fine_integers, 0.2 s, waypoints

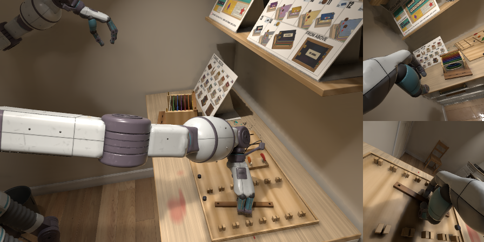R 818 -439 9, -3 -6 -100, -48 -88 7, 6, tips 24 38 133, 27 74 135, 9 55 92. L 588 393 463, 11 -1 -99, -99 11 -11, 30, tips 21 -33 153, 30 -83 155, 6 -83 155. Base. Camera 408 -855 746, 34 77 -54, 90 -44 -5
81818,-43851,878,29791,-7563,-150,597,2394,3784,13301,2668,7381,13542,888,5461,9230,58770,39311,46274,-20379,22854,-1228,2964,2119,-3284,15341,2962,-8275,15504,576,-8302,15474,0,0,0

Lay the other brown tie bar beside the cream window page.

81840,-43837,849,29789,-7557,-153,0,2500,4609,12949,2776,6609,13137,888,5360,8833,58771,39293,46260,-20379,22855,-1226,2981,2141,-3307,15348,2959,-8277,15502,578,-8304,15470,-5,5,0
